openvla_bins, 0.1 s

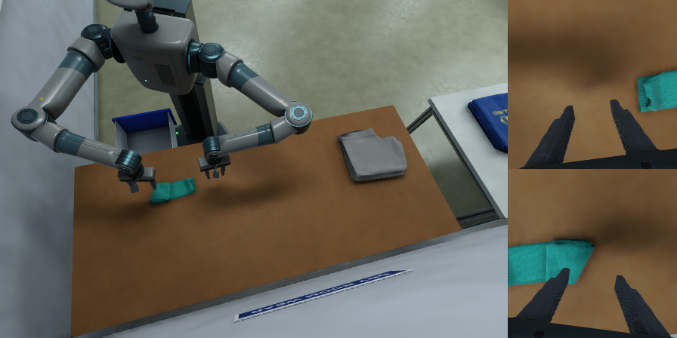R -490 79 1138, -17 41 90, -98 -1 -18, 72. L -181 25 1188, -10 40 91, -94 25 -21, 57. Base. Camera 2034, 4 -39 -92

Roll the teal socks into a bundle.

117 129 125 129 133 134 150 115 131 130 128 128 128 114 128 128 128
